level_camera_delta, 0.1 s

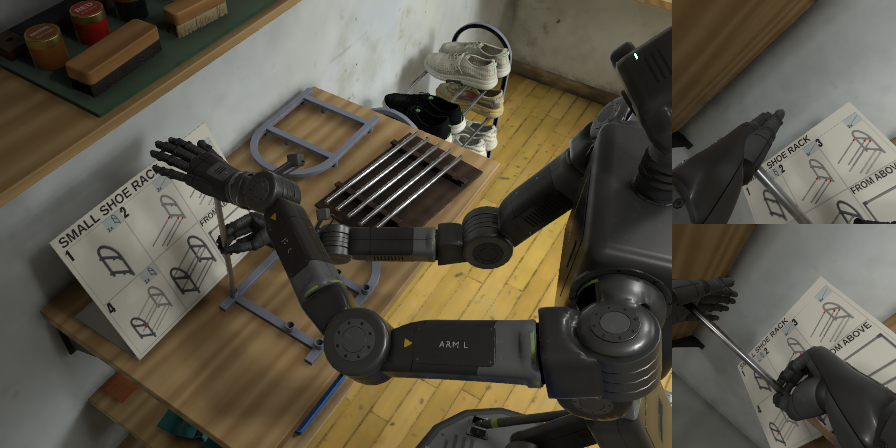R -220 996 882, -82 0 -58, -57 -16 81, 5, tips 15 37 124, 21 57 126, 4 56 125, -13 54 121, -27 53 109. L -256 866 911, -46 83 32, 68 56 -48, 30, tips 55 -104 75, 27 -144 96, 5 -154 102, -18 -145 98, -39 -120 89. Base. Camera 1170, 0 73 69, 100 0 0

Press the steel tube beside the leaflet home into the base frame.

R500500500500500500495t501515495i500490497m500497499r500497499l500500500 L500515499500500500501t500500500m500501501l499498497 B500500500
